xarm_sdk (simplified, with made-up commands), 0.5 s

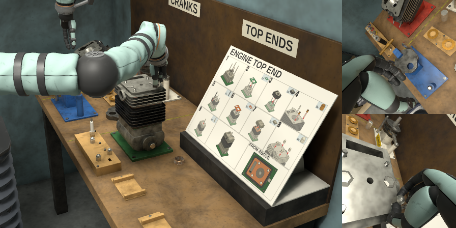R 617 -108 992, -1 0 -100, 71 70 -1, 3, tips 14 27 90, 15 50 91, 6 37 58. L 455 229 1047, -1 -42 -91, 0 -91 42, 32, tips 13 -16 105, 20 -61 105, 5 -62 105. Base. Camera 95 -1165 1477, 42 79 -44, 89 -46 2
right.set_servo_cartesian([617.2, -108.2, 992.2, -179.6, -0.2, 134.7])
right.set_gripper_position(35)
right.move_thumb(13.8, 27.5, 90.1)
right.move_index(15.1, 50.1, 91.1)
right.move_middle(5.6, 36.7, 57.9)
left.set_servo_cartesian([455.1, 229.0, 1047.3, 155.1, 0.5, -0.4])
left.set_gripper_position(343)
left.move_thumb(12.8, -16.4, 104.9)
left.move_index(20.3, -61.2, 105.4)
left.move_middle(5.1, -61.8, 105.3)
base.move(0.0, 0.0, 0.0)

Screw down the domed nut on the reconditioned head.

right.set_servo_cartesian([615.0, -109.5, 991.7, -179.7, -0.3, 71.8])
right.set_gripper_position(0)
right.move_thumb(15.2, 35.2, 86.9)
right.move_index(16.8, 40.9, 87.0)
right.move_middle(5.6, 36.8, 54.0)
left.set_servo_cartesian([455.2, 229.7, 1047.0, 155.1, 0.5, -0.4])
left.move_thumb(12.4, -16.1, 104.9)
left.move_index(20.5, -61.4, 105.8)
left.move_middle(5.0, -62.1, 105.2)
